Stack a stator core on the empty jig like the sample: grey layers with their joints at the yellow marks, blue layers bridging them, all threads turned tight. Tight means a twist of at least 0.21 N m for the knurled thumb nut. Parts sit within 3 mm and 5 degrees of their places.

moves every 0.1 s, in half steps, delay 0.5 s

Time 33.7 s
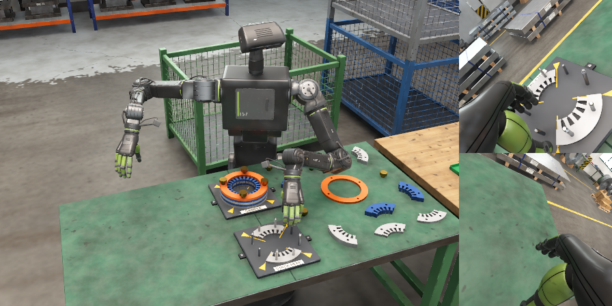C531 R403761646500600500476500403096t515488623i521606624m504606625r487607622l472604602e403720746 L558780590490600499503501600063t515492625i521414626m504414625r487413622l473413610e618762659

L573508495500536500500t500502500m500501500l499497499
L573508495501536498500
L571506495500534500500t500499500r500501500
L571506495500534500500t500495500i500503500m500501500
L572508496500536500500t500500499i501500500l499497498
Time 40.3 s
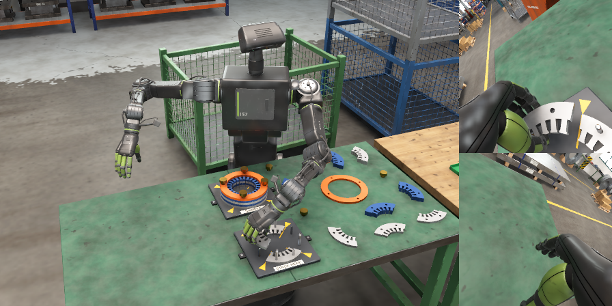C531 R403761646500600500476500403096t515488623i521606624m504606625r487607622l472604602e403720746 L527781568493599511594503534042t515482624i521425626m504425625r487428622l472429609e587740634

L503504503
L502506501
L500506503
L500506503
L503506503
L503506503t501477495r500504499
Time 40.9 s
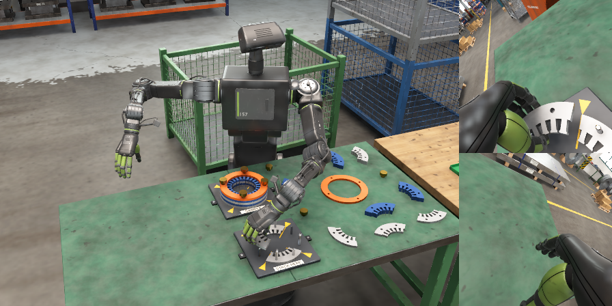C531 R403761646500600500476500403096t515488623i521606624m504606625r487607622l472604602e403720746 L527782568493599511594503534042t515482624i521425626m504425625r487428622l472429609e587740634

L503506503
L502506501
L502506501
L500506503
L503506503
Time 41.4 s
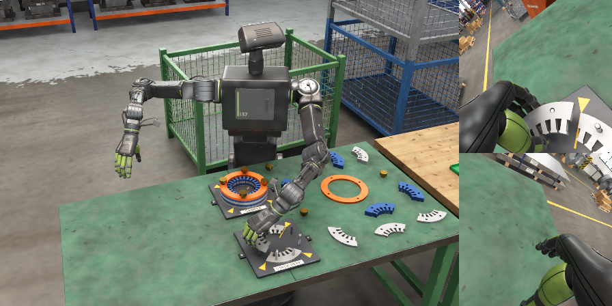C531 R403761646500600500476500403096t515488623i521606624m504606625r487607622l472604602e403720746 L527785568493599511594503534042t515482624i521425626m504425625r487428622l472429609e586741635

L503506503
L503506503
L502504501
L502504501
L502506501
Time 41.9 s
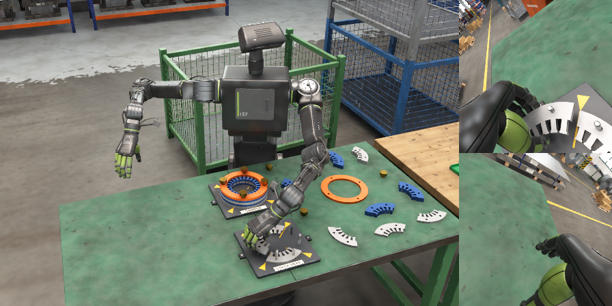C531 R403761646500600500476500403096t515488623i521606624m504606625r487607622l472604602e403720746 L526788568493599511594503534042t515482624i521426626m504425625r487428622l472429609e585742635

L503508503
L503506503
L503504503
L502504501
L502506501
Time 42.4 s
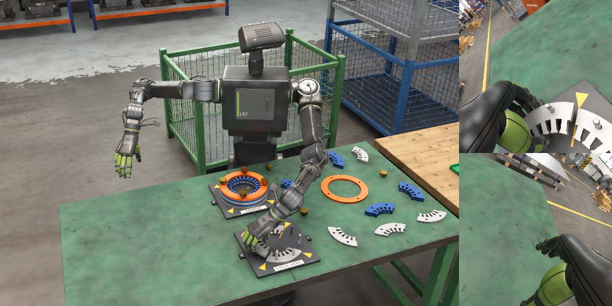C531 R403761646500600500476500403096t515488623i521606624m504606625r487607622l472604602e403720746 L526791568493599511594503534042t515482624i521426626m504425625r487428622l472429609e585743636

L502506501
L500506503
L502504504
L503500503
hold
